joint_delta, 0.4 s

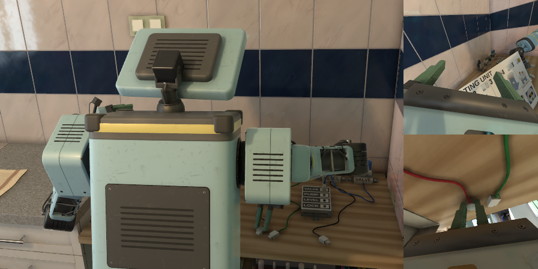R joints 86 45 -98 98 -79 77 70, 352 -205 17, -47 18 -87, -36 -93 0, 19. L joints 38 28 13 115 -89 71 -59, 506 252 346, 56 -83 -7, -77 -49 -40, 110. Torso joints 473. Base. Camera -1038 -292 956, 90 18 -39, 17 -98 -6

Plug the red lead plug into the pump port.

R509506505514505509509481 B500500500
